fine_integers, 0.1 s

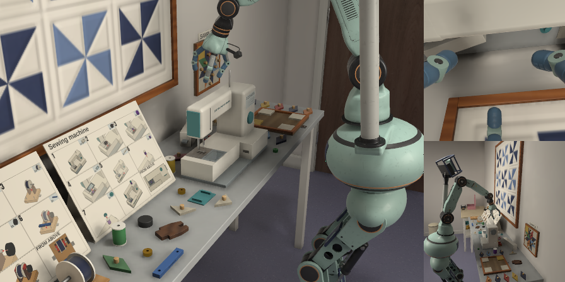R 499 119 320, 31 1 -95, 56 81 19, 84, tips 0 -50 147, 43 25 146, -43 25 147. Base. Camera -307 1695 817, 41 -82 -39, -89 -45 0
49921,11867,32008,8736,27004,1509,8400,0,-4991,14688,4330,2510,14634,-4330,2510,14658,0,0,0

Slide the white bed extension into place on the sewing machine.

53921,9008,30131,10703,26595,1510,8413,0,-5016,14690,4356,2534,14636,-4356,2534,14660,2,-4,-1
